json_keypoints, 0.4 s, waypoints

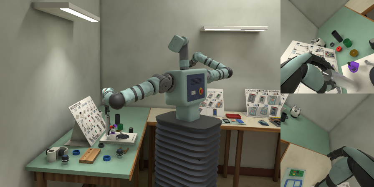R 303 -477 424, 0 0 -100, 100 6 0, 81, tips 13 -10 103, 18 89 104, 3 90 105. L 443 317 175, -1 0 -100, -87 48 1, 23, tips 10 -21 104, 23 -55 105, 7 -58 105. Base. Camera -829 1376 631, 66 -73 -17, -74 -67 2
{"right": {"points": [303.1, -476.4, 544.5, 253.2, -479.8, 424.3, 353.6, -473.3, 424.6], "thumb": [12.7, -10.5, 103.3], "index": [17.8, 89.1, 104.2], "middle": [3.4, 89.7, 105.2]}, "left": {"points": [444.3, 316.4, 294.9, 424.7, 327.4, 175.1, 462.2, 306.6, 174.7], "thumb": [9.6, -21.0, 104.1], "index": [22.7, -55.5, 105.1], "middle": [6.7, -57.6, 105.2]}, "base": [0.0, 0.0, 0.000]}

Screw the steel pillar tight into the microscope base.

{"right": {"points": [302.8, -476.9, 544.4, 253.0, -480.3, 424.3, 353.4, -473.8, 424.6], "thumb": [12.6, -10.3, 103.3], "index": [17.8, 89.0, 104.3], "middle": [3.4, 89.6, 105.3]}, "left": {"points": [443.9, 316.2, 294.5, 440.5, 330.3, 174.5, 446.8, 303.1, 174.4], "thumb": [18.9, -58.0, 86.1], "index": [17.7, -35.9, 97.5], "middle": [4.5, -37.8, 95.9]}, "base": [-0.1, -0.1, 0.000]}
